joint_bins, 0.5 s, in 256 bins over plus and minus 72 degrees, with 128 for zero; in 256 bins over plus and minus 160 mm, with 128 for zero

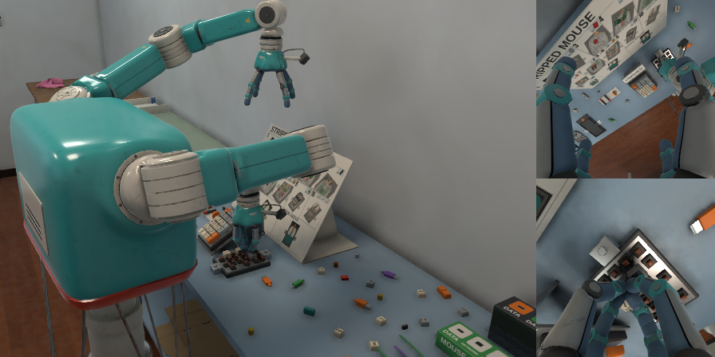R joints 92 13 -99 87 -90 64 97, 380 32 42, 1 0 -100, -100 9 -1, 3, tips 0 -7 122, 9 0 122, 0 9 122, -9 0 122. L joints 110 39 -72 66 -71 106 -37, 512 127 406, 0 0 -100, 0 -100 0, 126, tips 0 73 123, 73 0 123, 0 -73 123, -73 0 123. Torso joints 441. Base. Camera -262 -961 702, 54 76 -37, 82 -57 1

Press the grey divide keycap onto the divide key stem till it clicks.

127 127 127 126 128 128 127 0 128 139 119 112 128 114 128 112 114 144 128 114 128 128 128 127 128 128 128 255 128 128 128 128 128 128 128 128 128 128 128 128 128 128 128 128
